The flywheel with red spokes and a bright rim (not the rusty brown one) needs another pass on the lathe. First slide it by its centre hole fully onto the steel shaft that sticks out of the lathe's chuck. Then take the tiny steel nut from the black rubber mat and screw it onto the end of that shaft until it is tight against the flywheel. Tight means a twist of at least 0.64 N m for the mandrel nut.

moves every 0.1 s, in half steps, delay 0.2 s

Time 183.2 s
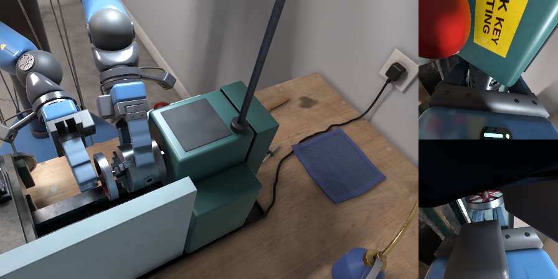C551 R470621318551521417511402482022e376601413 L489622329529556422529418451081e448600450

R498500500516500508500
R498500498526500515500
R498502498537498521500
R500502498545496523500
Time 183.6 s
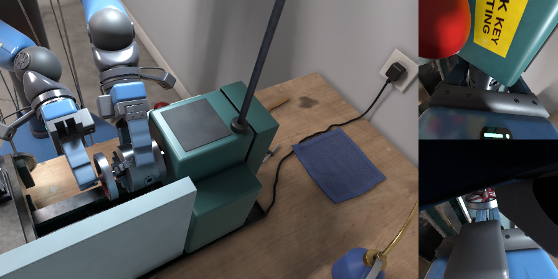C551 R470621318550530419515405474010e377600412 L489622329529556422529418451081e448600450

R500504498557494527500
R500506500569490530500
R500504500563490526500
R500502500550492519500
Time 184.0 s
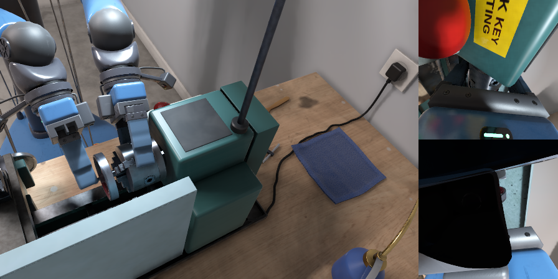C551 R470622318544567440533426442009e385591401 L489622329529556422529418451081e448600450

R500502500528496511500
R500500500510500504500
hold
hold
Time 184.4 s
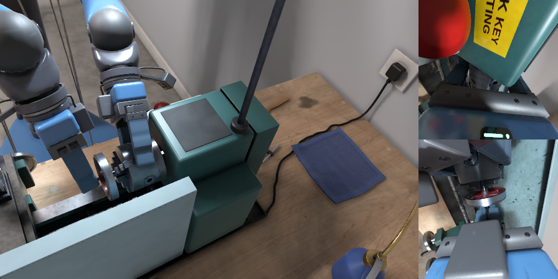C551 R470622319537586466544451425009e391582392 L489622329529556422529418451081e448600450

hold
hold
hold
hold
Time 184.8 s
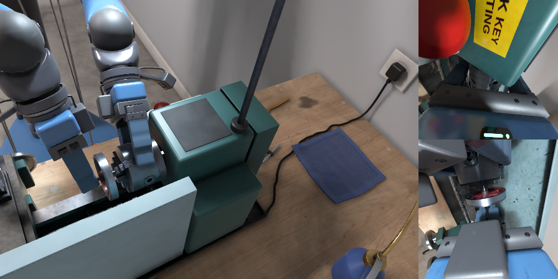C551 R470622319537587466544452424009e391582392 L489622329529556422529418451081e448600450

R502500500500500500513
R502500500498500500500
R502500500490500496500
R502500498480502491500
R500500498460506485500
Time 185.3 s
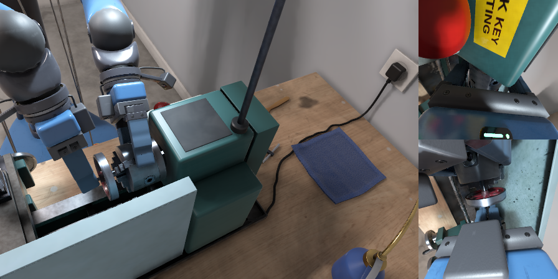C551 R471622318537586464544450425020e390583393 L489622329529556422529418451081e448600450

R500498498443510477500
R498498498439510472500
R498494498441508470500
R500496500445506473500
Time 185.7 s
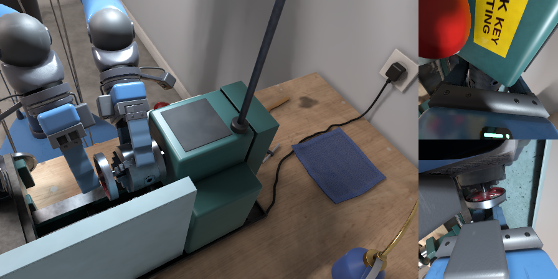C551 R471622318544564437532423444022e382595406 L489622329529556422529418451081e448600450

R500498502457504477500
R502498502466502481500
R502498502478500489500
R500498502490500496500
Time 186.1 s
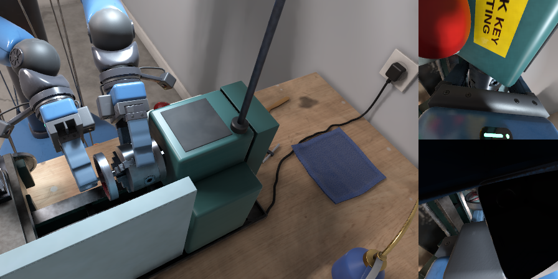C551 R471621318550525417512403478022e376601413 L489622329529556422529418451081e448600450

hold
R500500500500500500500
hold
R500500498500500500478
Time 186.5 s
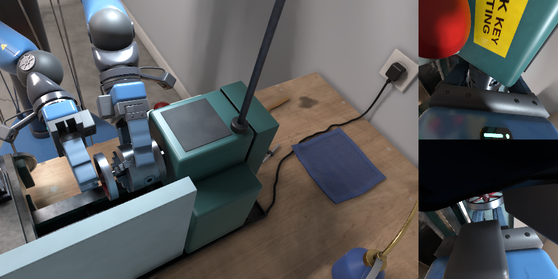C551 R471621318551521416510402482022e376601413 L489622329529556422529418451081e448600450

hold
R498498500
R498498500506500504500
R498500500514500508500
R498500498526500513500
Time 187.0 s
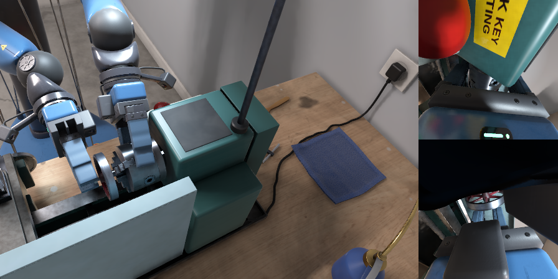C551 R471621318551521417511402482011e376601413 L489622329529556422529418451081e448600450

R498502498538498519500
R500502498543496523500
R500504498555492527500
R500504500569490532500
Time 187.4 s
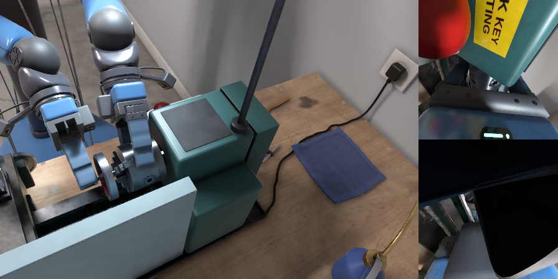C551 R471622318548545425522411461009e379598409 L489622329529556422529418451081e448600450

R500504500565490528500
R500502500552494519500
R498500500530498511500
hold
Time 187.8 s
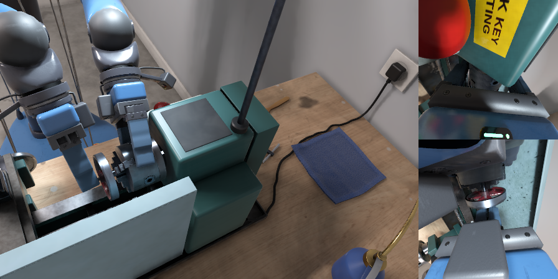C551 R471622318539582458542444429009e389584394 L489622329529556422529418451081e448600450

R500500500502500500500
hold
R500500500500500500513
hold
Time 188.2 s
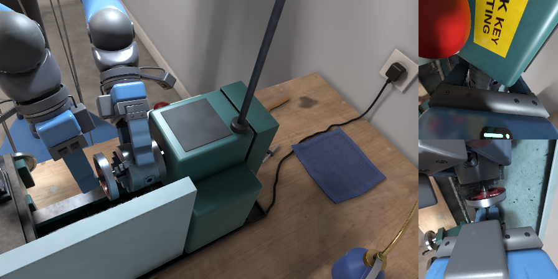C551 R471622319537587466544452424009e391582392 L489622329529556422529418451081e448600450

hold
R500498500492500496500
R500498498482502494500
R500502498464506487500
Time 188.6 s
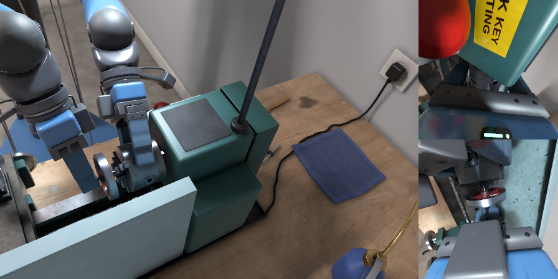C551 R471622318538585464543449426022e390583393 L489622329529556422529418451081e448600450

R500498498445508479500
R498498498439510472500
R500496498439508470500
R500494500443506471500
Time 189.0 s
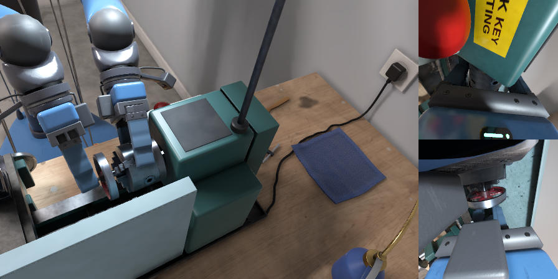C551 R470622318545561435530421447022e382595406 L489622329529556422529418451081e448600450

R500496502455504475500
R502498502464502481500
R502500502476500487500
hold
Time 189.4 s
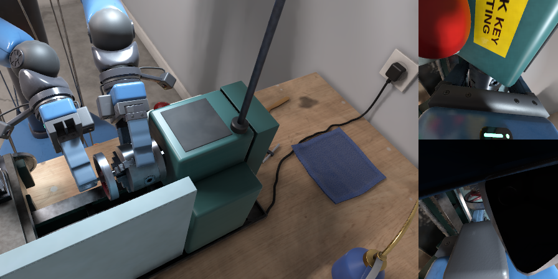C551 R470621318550526418513403478022e376601413 L489622329529556422529418451081e448600450

hold
R500498500500502500478
hold
R500500500502500500500
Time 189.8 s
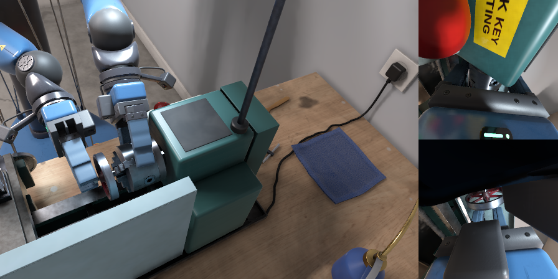C551 R471621318551521417510402482022e376601413 L489622329529556422529418451081e448600450

R498500500508500504500
R498500498516500510500
R498500498530498517500
R498502498539496521500
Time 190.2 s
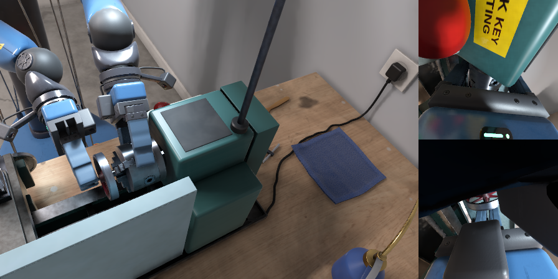C551 R471621318550528418514404476009e376600413 L489622329529556422529418451081e448600450

R498502498545496525500
R498504498559494530500
R500504500569490530500
R500504500563490526500
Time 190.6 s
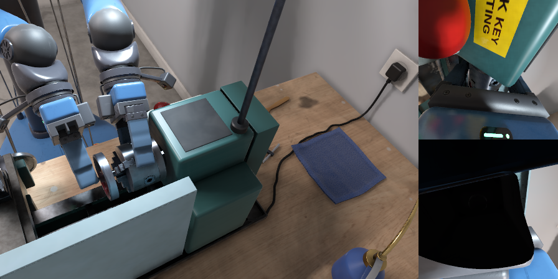C551 R471622318544563437532423445009e383594405 L489622329529556422529418451081e448600450

R498502500546494517500
R498500500524498509500
hold
hold
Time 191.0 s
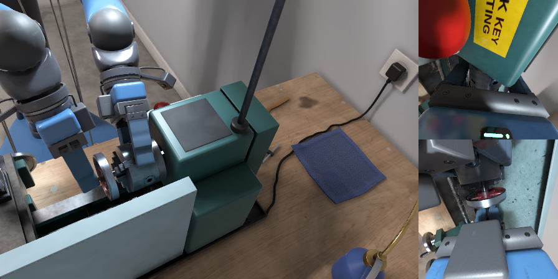C551 R471622319537586466544451425009e391582393 L489622329529556422529418451081e448600450

R500500500500500500513
R500498498498500500500
R500498498490500496500
R500498498480502491500
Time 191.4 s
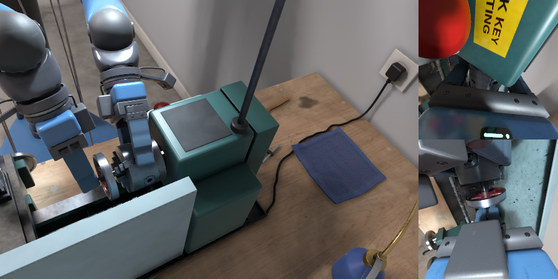C551 R471622319537586465544451425012e391582393 L489622329529556422529418451081e448600450

R500502500460506485500
R500498500443510477500
R498496498437510472500
R500494498439508470500
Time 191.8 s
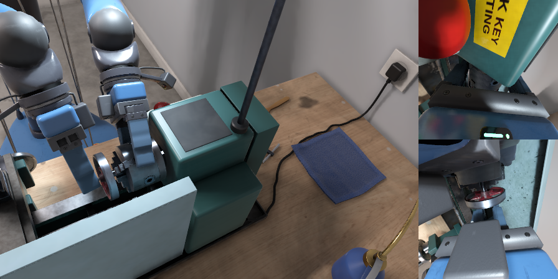C551 R470622318543569442534427440022e384593403 L489622329529556422529418451081e448600450

R500496500445506473500
R500498502457504477500
R502498502466502481500
R502500502480500489500
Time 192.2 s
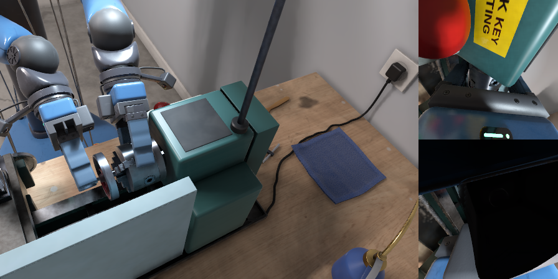C551 R470621318550531419515405473022e377600412 L489622329528556422529418451081e448600450

R502500502492500496500
hold
hold
hold
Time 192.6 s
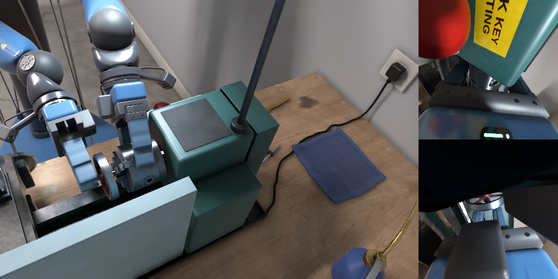C551 R471621318551521416510402482022e376601413 L489622329528556422529418451081e448600450

hold
R498498500500500500478
R498498500502500500500
R500500500508500504500
R500500498518498510500
R500500498530498517500
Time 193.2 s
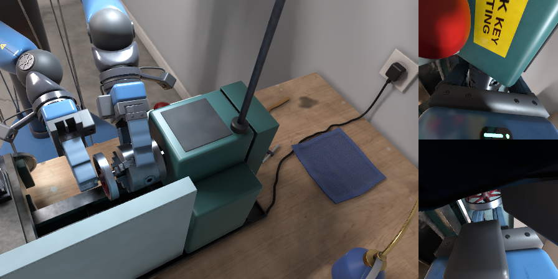C551 R470621318550523417512403480021e376601413 L489622329529556422529418451081e448600450

R500500500539498521500
R500502500545496523500
R500504500559492528500
R500504500569490530500
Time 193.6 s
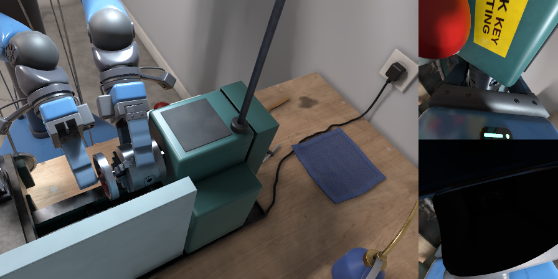C551 R470622318547552429526415454010e380597408 L489622329529556422529418451081e448600450

R500502502561490526500
R500500502546494519500
R500500502524498509500
R500498500508500502500
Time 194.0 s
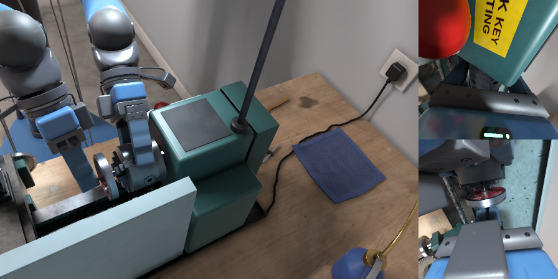C551 R470622318537586465544451425009e390583394 L489622329529556422529418451081e448600450

R500498500
hold
R500498500500500500513
hold
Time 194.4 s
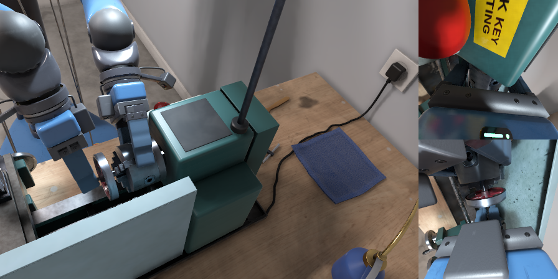C551 R470622319536587466544452424009e391582392 L489622329529556422529418451081e448600450

R500498500498500498500
R500498500490500496500
R500498500478502491500
R500500498458506483500
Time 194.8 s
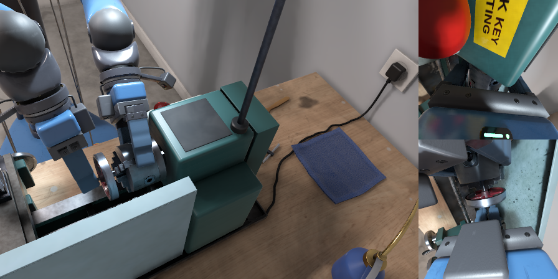C551 R471622318538584461543447427022e390583393 L489622329529556422529418451081e448600450

R500500498441510476500
R498498498437510472500
R500496498439508470500
R500496500447506473500
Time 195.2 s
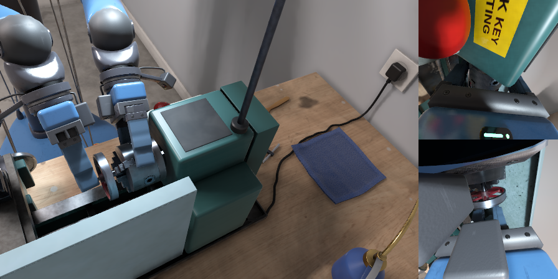C551 R470622318546558432529419450022e381596407 L489622329529556422529418451081e448600450

R500498502459504477500
R502498502468502481500
R502500502480500489500
hold
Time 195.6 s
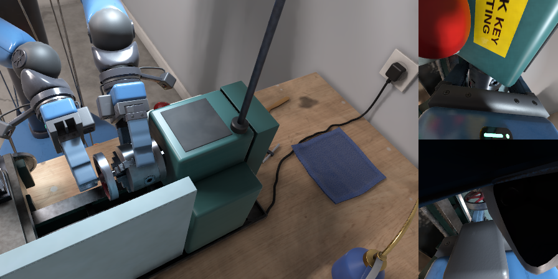C551 R471621318550524417512403479022e376601413 L489622329529556422529418451081e448600450

hold
R498498500
hold
R500500500500500500478
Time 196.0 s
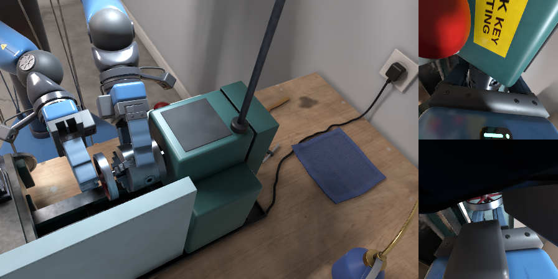C551 R471621318551521416510402482022e376601413 L489622329529556422529418451081e448600450

hold
hold
R498500500508500504500
R498500498516500510500
R498500498528498517500
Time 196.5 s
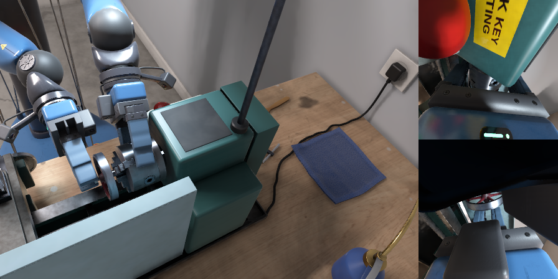C551 R471621318551523417511403480010e376601413 L489622329529556422529418451081e448600450

R498502498537498521500
R498502498545496523500
R498504498559492528500
R500504500569490530500
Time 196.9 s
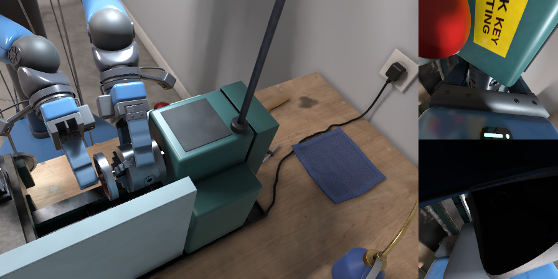C551 R471622318548547425523412459009e380597409 L489622329529556422529418451081e448600450

R500504502563490528500
R498502500548494519500
R498500500526498509500
hold
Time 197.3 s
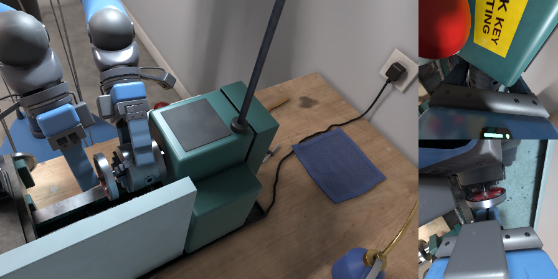C551 R471622319539583459542445428009e390583394 L489622329529556422529418451081e448600450

R498500500502500500500
hold
hold
R500498500500500500513
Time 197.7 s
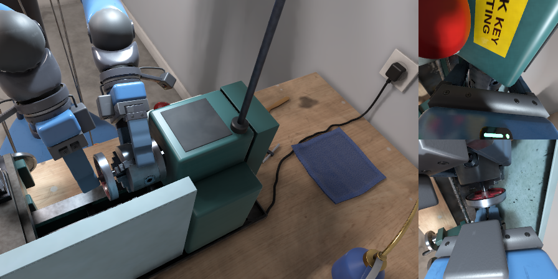C551 R471622319537586466544451424009e391582392 L489622329529556422529418451081e448600450

R500498500498500500500
R500498500490500498500
R500498498480502491500
R500498498460506483500
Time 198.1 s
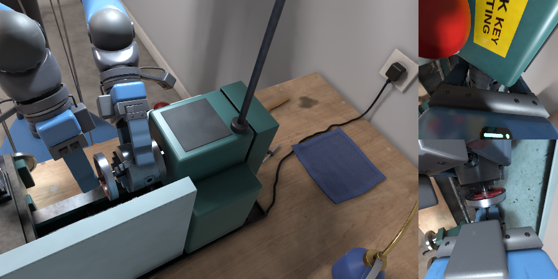C551 R471622319537586464544450425009e390583394 L489622329529556422529418451081e448600450

R500500498443510477500
R500498498437510472500
R500494498439508470500
R500496500445506473500
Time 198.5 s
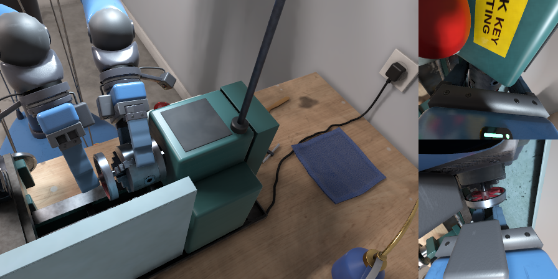C551 R470622318544564437531423444022e381596406 L489622329528556422529418451081e448600450

R500498502457502477500
R502498504466500481500
R502498502480500489500
hold
